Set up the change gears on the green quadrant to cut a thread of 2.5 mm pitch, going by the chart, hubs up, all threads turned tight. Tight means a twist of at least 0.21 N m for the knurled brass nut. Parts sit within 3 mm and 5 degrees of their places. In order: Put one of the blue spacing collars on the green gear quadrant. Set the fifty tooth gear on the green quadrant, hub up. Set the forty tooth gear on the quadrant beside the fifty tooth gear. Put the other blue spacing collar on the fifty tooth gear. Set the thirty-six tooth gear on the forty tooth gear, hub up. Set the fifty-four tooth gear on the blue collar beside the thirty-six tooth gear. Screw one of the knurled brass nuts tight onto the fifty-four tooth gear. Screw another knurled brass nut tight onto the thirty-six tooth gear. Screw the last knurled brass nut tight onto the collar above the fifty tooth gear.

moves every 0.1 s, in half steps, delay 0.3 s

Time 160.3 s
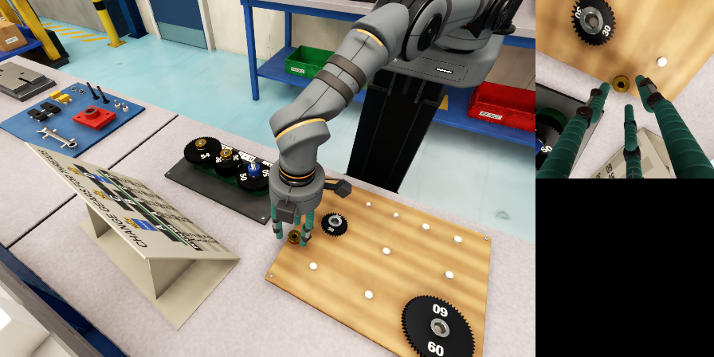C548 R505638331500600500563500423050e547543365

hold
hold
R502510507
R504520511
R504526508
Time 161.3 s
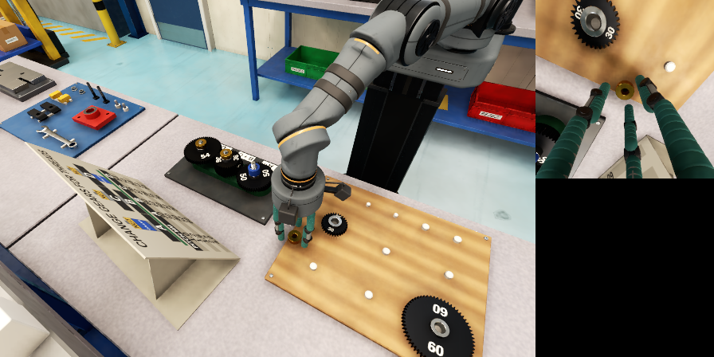C548 R506644332500600500563500423050e548545366

hold
R500500500500500500472
hold
R500500500
hold
hold
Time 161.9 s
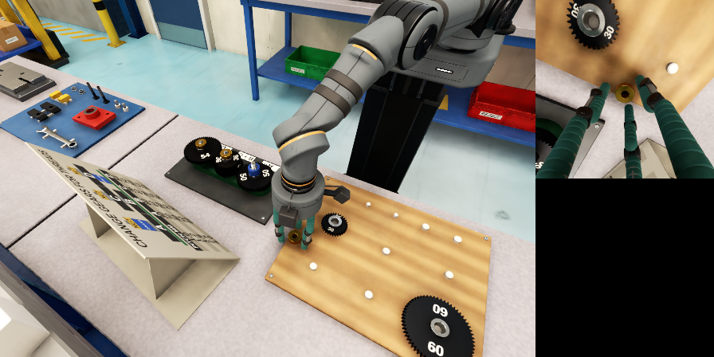C548 R506646332500600500563500423047e547547366

hold
hold
hold
hold
hold
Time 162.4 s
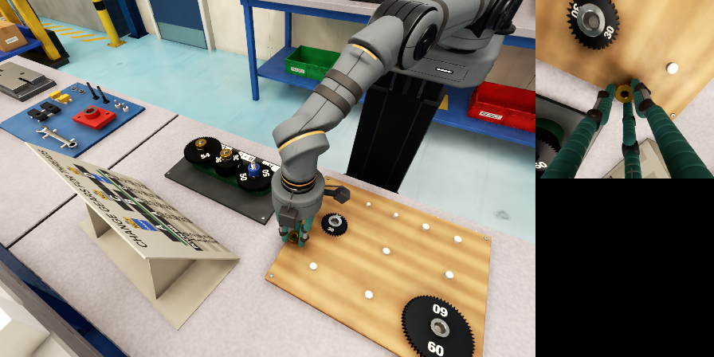C548 R506646332500600500563500423031e547547366

R500476500500478500500e503488503
R500448500500456500500e507466504
R496424507502436501500e506446508
R490412515502422501500
R480418536503418500500
R468426554501418498500
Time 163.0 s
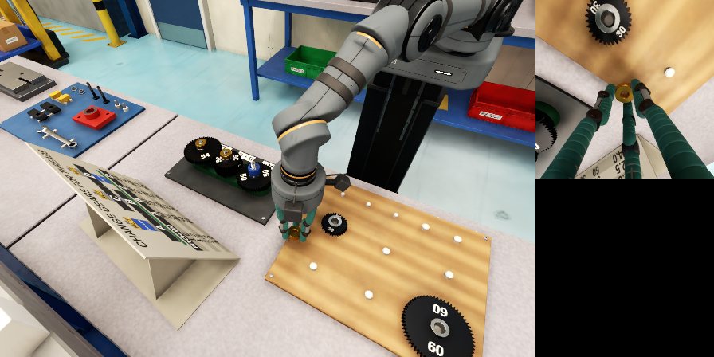C548 R506638332500600499579500438031e548544366

R458446575503416497500
R451466589503416500500
R447484597503416500500
R447494597503416500500e463486550
R446500598503416500500
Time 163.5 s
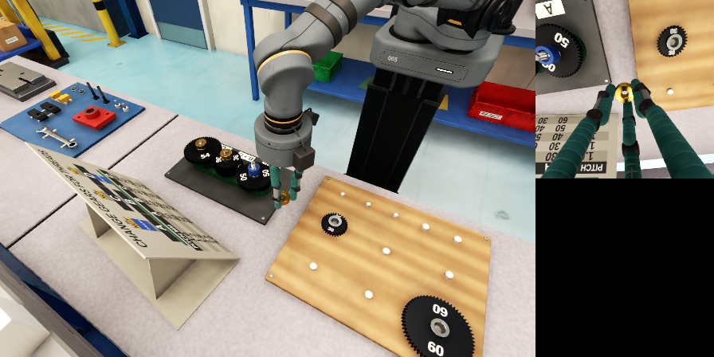C548 R498620346500600500599500512031e546526374

R447502594502420501500
R458508575500430500500
R474512549501446498500
R486508522502470501500
R498502506502490501500
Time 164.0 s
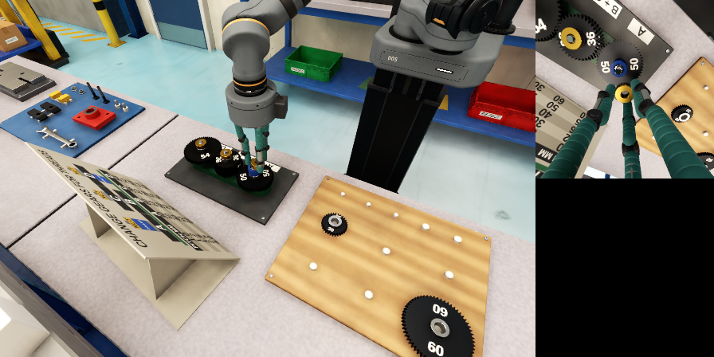C548 R483619373500600499559500580031e533521390

hold
hold
R500506503500496500500
R500512503500490500500
R500514503500488500500
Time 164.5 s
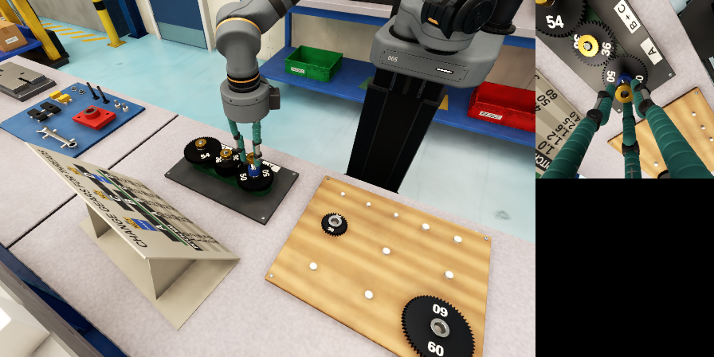C548 R482620376500600500548500588031e532521391

R500514503500488500500
R500514500
R500514500
R500510500
R502506501
